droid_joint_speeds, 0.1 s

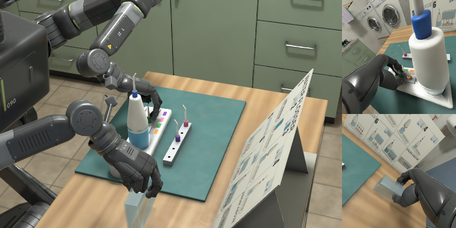R joints 114 44 -91 95 -104 70 -136, 603 -180 108, 0 0 -100, 98 19 0, 28, tips 15 24 124, 23 67 126, 6 67 125, -10 43 56, -22 42 51. L joints 127 26 -109 128 74 -101 148, 449 121 59, 20 -5 -98, -67 -74 -10, 12, tips 14 -34 124, 25 -61 126, 6 -62 125, -10 -43 56, -22 -42 51. Torso joints 180. Base. Camera 1083 -901 954, -39 70 -60, 89 45 -4

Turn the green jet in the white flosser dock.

[0.00, 0.00, 0.00, 0.00, 0.00, 0.00, 0.00, 0.86, 0.000, 0.000, 0.000, 0.000, 0.000, 0.000, 0.000, 0.000, 0.000, 0.000, 0.000, 0.000, 0.000, 0.000, 0.000, 0.21, 0.11, 0.20, -0.06, 0.22, -0.05, -0.34, 0.79, 0.000, 0.000, 0.000, 0.000, 0.000, 0.000, 0.000, 0.000, 0.000, 0.000, 0.000, 0.000, -0.011, -0.008, -0.018, 0.000, 0.000, 0.000, 0.00]
